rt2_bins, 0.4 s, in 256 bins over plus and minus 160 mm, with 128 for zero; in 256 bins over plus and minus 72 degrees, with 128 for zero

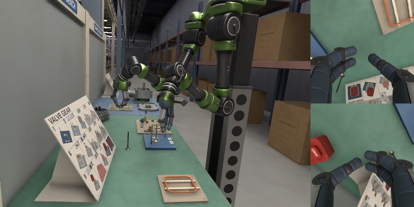R 560 59 197, 5 1 -100, -84 54 -3, 5, tips 0 -10 142, 12 12 144, -12 12 144. L 358 381 179, 0 0 -100, 50 87 0, 20, tips 0 19 145, 12 -18 146, -12 -18 147. Base. Camera 517 1180 437, -14 -97 -19, -99 13 6

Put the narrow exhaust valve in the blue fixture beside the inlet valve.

0 115 162 138 127 129 155 214 128 128 128 128 128 128 128 128 128 128 128 128 128 128 128 215 128 128 128 128 128 128 128 128 128 128 128 128
